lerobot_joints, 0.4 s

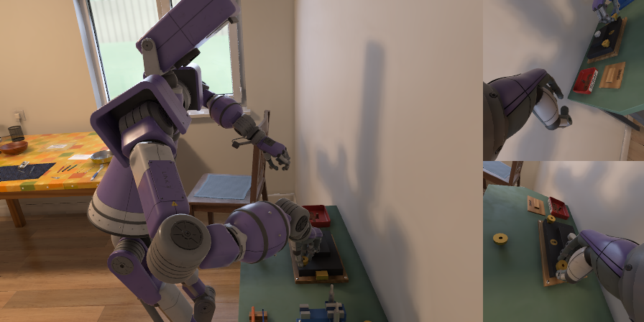R joints 45 60 -53 112 65 -45 -13, 401 -179 61, -1 0 -100, 59 81 -1, 18, tips 14 30 124, 24 63 125, 6 63 125, -10 43 56. L joints 16 83 -32 131 22 -26 30, 390 248 137, 34 6 -94, -71 67 -22, 10, tips 18 -29 107, 18 -64 108, 6 -44 74, -10 -41 66. Torso joints 493. Base. Camera 266 -961 686, -2 92 -38, 100 -1 -6
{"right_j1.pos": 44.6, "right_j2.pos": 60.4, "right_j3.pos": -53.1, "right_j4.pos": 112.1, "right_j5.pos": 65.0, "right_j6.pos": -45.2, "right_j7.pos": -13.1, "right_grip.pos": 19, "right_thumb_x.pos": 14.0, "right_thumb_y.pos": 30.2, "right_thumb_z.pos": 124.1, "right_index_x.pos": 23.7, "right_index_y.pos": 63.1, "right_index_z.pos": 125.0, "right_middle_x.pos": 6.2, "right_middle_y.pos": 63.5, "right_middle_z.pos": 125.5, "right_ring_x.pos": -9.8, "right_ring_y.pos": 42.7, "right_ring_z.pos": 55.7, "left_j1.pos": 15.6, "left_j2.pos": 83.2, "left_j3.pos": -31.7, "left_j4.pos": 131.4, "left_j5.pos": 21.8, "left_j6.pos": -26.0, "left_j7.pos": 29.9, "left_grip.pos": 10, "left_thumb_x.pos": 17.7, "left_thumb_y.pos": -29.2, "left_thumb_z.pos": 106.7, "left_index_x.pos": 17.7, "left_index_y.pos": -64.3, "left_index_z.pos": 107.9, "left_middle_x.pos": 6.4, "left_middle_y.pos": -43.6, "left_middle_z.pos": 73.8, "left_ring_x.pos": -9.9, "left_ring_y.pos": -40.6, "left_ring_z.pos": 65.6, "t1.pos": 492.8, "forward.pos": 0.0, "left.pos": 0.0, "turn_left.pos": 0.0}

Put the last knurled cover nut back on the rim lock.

{"right_j1.pos": 22.5, "right_j2.pos": 43.5, "right_j3.pos": -32.6, "right_j4.pos": 124.2, "right_j5.pos": 14.4, "right_j6.pos": -71.5, "right_j7.pos": 43.2, "right_grip.pos": 3, "right_thumb_x.pos": 15.7, "right_thumb_y.pos": 41.7, "right_thumb_z.pos": 121.1, "right_index_x.pos": 22.6, "right_index_y.pos": 56.8, "right_index_z.pos": 123.2, "right_middle_x.pos": 5.7, "right_middle_y.pos": 57.0, "right_middle_z.pos": 123.2, "right_ring_x.pos": -9.8, "right_ring_y.pos": 42.7, "right_ring_z.pos": 55.6, "left_j1.pos": 15.7, "left_j2.pos": 83.0, "left_j3.pos": -31.8, "left_j4.pos": 131.3, "left_j5.pos": 22.0, "left_j6.pos": -26.2, "left_j7.pos": 29.5, "left_grip.pos": 10, "left_thumb_x.pos": 17.7, "left_thumb_y.pos": -28.6, "left_thumb_z.pos": 106.6, "left_index_x.pos": 17.7, "left_index_y.pos": -64.2, "left_index_z.pos": 107.9, "left_middle_x.pos": 6.3, "left_middle_y.pos": -43.7, "left_middle_z.pos": 74.0, "left_ring_x.pos": -9.9, "left_ring_y.pos": -40.6, "left_ring_z.pos": 65.1, "t1.pos": 493.5, "forward.pos": 0.0, "left.pos": -0.1, "turn_left.pos": 0.0}
